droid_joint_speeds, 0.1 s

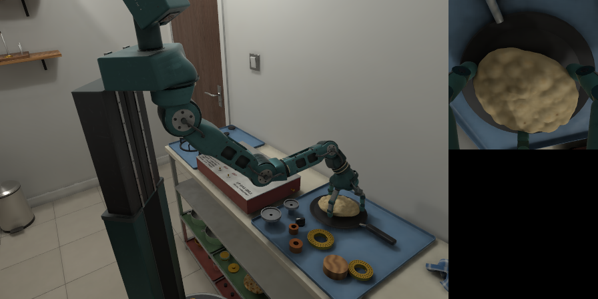R joints -33 38 62 -25 -69 -140, 574 264 42, 0 0 -100, -100 10 0, 129, tips 0 -75 153, 61 35 153, -64 37 153. Torso joints 710. Base. Camera 394 -732 789, -23 86 -46, 97 22 -7

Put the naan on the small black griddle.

[0.01, 0.00, 0.01, 0.01, 0.00, -0.01, 0.22, 0.000, 0.000, 0.000, 0.000, 0.000, 0.000, 0.000, 0.000, 0.000, 0.000, 0.000, 0.000, 0.00]
